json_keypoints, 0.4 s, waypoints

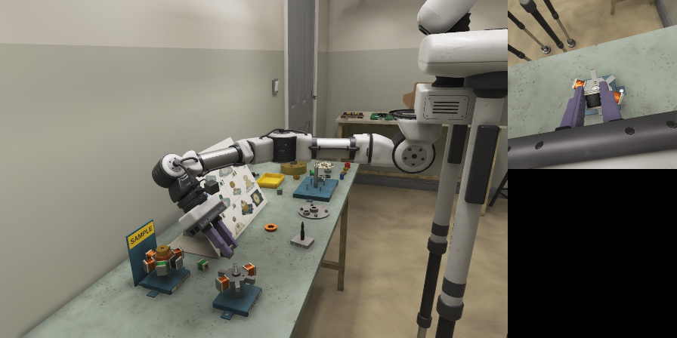R 618 398 143, -63 0 -77, 1 100 0, 21. Base. Camera 295 989 551, 37 -87 -31, -92 -38 -4
{"arm": {"points": [693.7, 397.9, 236.1, 617.4, 377.7, 143.4, 617.7, 418.9, 143.3]}, "base": [0.0, 0.0, 0.000]}

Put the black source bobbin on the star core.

{"arm": {"points": [694.4, 399.6, 227.7, 618.1, 389.9, 135.0, 618.3, 410.5, 134.9]}, "base": [0.0, 0.4, 0.000]}
